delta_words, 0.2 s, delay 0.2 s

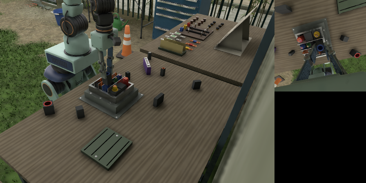R -108 484 776, 1 100 0, -56 0 -83, 29. Base. Camera 660, 3 60 80, 100 -5 0

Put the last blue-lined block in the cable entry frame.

R down 11 close 29 B500500500
